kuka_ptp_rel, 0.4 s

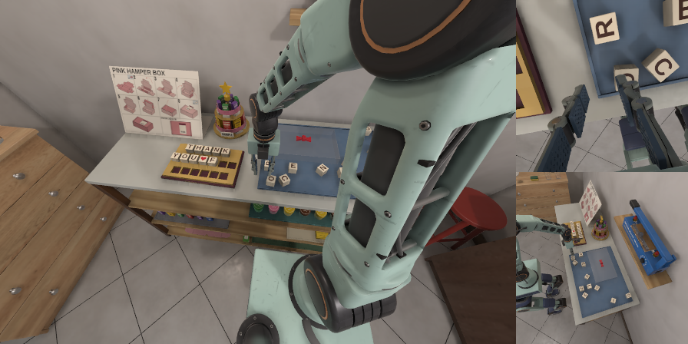R joints -20 15 7 123 -3 41 27, 385 175 905, 3 1 -100, 4 -100 -1, 40. Torso joints 304. Base. Camera -7 144 1431, 59 7 -81, 12 -99 0

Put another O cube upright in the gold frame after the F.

PTP_REL {A1 1.78, A2 -0.38, A3 -2.23, A4 2.35, A5 1.87, A6 -0.68, A7 3.69}
